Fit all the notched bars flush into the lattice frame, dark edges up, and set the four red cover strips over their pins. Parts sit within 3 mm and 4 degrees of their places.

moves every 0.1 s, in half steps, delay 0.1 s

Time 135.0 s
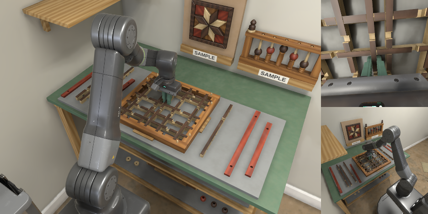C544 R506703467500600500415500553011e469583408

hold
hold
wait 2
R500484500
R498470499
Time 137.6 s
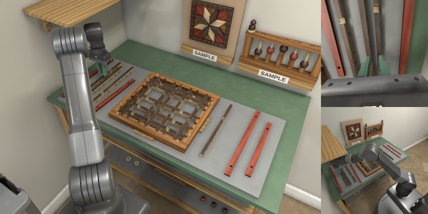C544 R425696516500600499415501553021e429603430

R498504499
hold
hold
hold
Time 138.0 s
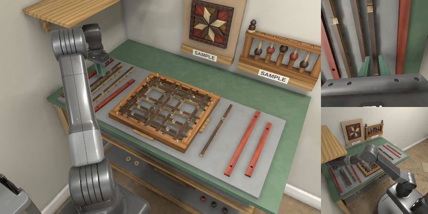C544 R423698517500600500415500553021e428605431

R501508498
R501520498
R501526498
R501524498
R501518498
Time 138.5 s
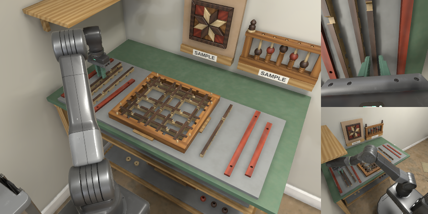C544 R423701517500600500415500553021e428606432

R501514498
hold
hold
R501498496502502501479
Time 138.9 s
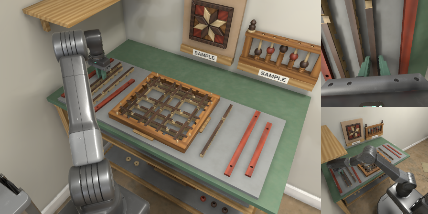C544 R423705517500600500415500553021e427607433

hold
R501498498500500500500
hold
hold
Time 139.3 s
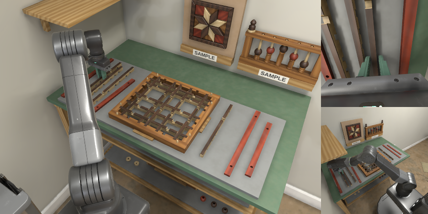C544 R423705517500600500415500553021e427607432

hold
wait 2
R501482498
R503464497
R511456489500506500500
